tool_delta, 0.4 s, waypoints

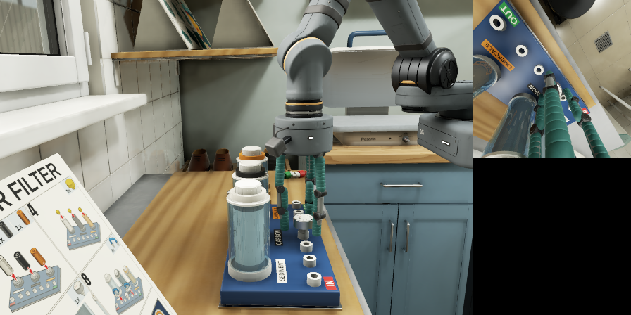R 116 294 671, 1 100 -2, 100 -1 4, 54. Base. Camera 1207, -1 24 97, 100 3 0

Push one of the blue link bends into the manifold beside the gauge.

R505503477 B500500500
